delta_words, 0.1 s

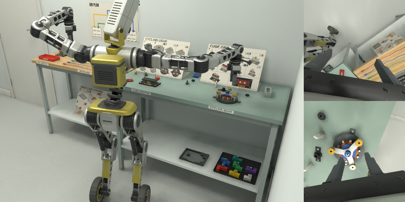R 509 636 1614, 0 100 0, -6 0 -100, 52. L -578 461 1951, 0 100 0, -18 0 98, 110. Base. Camera 778, 0 43 90, 100 0 0

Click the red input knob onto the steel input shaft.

R left 13 down 2 away 10 ccw 1 L right 0 B500500500
